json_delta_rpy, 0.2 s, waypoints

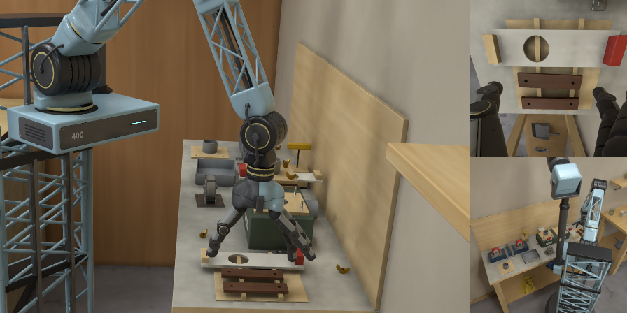R 655 45 75, -1 0 -100, 78 63 -1, 152, tips 0 -91 176, 30 125 157, 0 89 178, -30 125 157. Camera 1332 -962 672, -57 77 -30, 79 61 6

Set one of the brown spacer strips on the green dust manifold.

{"arm": {"position": {"x": -0.6, "y": 0.2, "z": -3.4}, "rotation": {"roll": 0.0, "pitch": -0.4, "yaw": 0.1}, "thumb": {"thumb_x": 0.0, "thumb_y": -0.2, "thumb_z": -0.1}, "index": {"index_x": 0.0, "index_y": 0.3, "index_z": -0.3}, "middle": {"middle_x": 0.0, "middle_y": 0.4, "middle_z": -0.1}, "ring": {"ring_x": 0.0, "ring_y": 0.3, "ring_z": -0.3}}}
